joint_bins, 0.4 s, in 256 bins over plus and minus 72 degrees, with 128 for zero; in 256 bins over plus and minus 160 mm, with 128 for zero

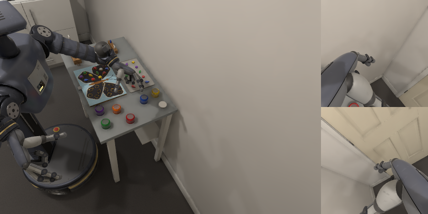R joints 9 83 53 136 71 -114 142, 373 -434 428, 89 18 -41, 5 -95 -31, 96, tips 15 -12 123, 24 105 124, 6 106 125, -10 40 66, -21 39 60. L joints 56 17 -38 120 37 -85 94, 534 -38 285, 15 -80 -58, -98 -18 0, 96, tips 15 12 123, 24 -105 124, 6 -106 125, -10 -40 66, -22 -39 60. Torso joints 623. Base. Camera 598 -685 1021, 9 60 -79, 99 0 11

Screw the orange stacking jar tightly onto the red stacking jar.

128 128 128 128 128 128 128 255 128 128 128 128 128 128 128 128 128 128 128 128 128 128 128 149 131 95 130 139 122 139 255 128 128 128 128 128 128 128 128 128 128 128 128 128 128 128 128 128 128 128
